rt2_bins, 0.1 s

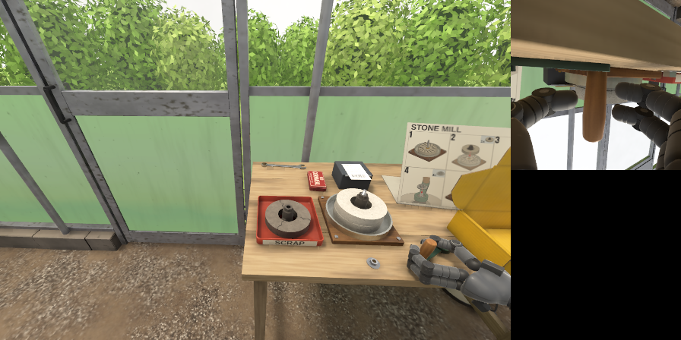R 563 -393 841, 78 58 -22, -60 80 -1, 42, tips 0 -33 159, 15 31 160, -15 31 160. Base. Head 7 32. Camera 140 3 1331, 84 10 -54, 12 -99 -1

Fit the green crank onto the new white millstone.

0 127 128 129 120 135 130 184 128 128 128 128 128 128 128 128 128 128 128 128 128 128
